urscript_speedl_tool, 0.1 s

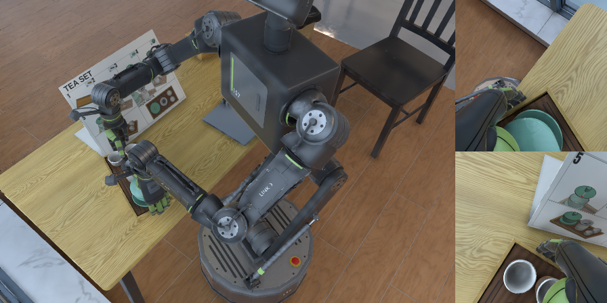R -341 1038 810, 30 77 -56, -36 64 68, 96, tips 15 -25 116, 21 119 117, 4 120 117, -13 120 114, -28 115 94. L -247 1046 666, -38 78 50, -47 -63 62, 96, tips 15 24 116, 21 -118 117, 4 -119 117, -12 -119 114, -28 -116 93. Base. Camera 1158, 1 78 62, 100 -1 0

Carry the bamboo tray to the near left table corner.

speedl(in_tool([0.105, -0.024, 0.042, -0.01, -0.10, -0.16]), a=5) # right
rq_move(0) # right
set_thumb([0.000, 0.000, 0.000]) # right
set_index([0.000, 0.000, 0.000]) # right
set_middle([0.000, 0.000, 0.000]) # right
set_ring([0.000, 0.000, 0.000]) # right
set_little([0.000, 0.000, 0.000]) # right
speedl(in_tool([0.080, -0.036, -0.012, 0.02, 0.10, -0.15]), a=5) # left
rq_move(0) # left
set_thumb([0.000, 0.000, 0.000]) # left
set_index([0.000, 0.000, 0.000]) # left
set_middle([0.008, -0.005, 0.010]) # left
set_ring([0.000, 0.000, 0.000]) # left
set_little([0.000, 0.000, 0.000]) # left
set_base([0.000, 0.000, 0.00])
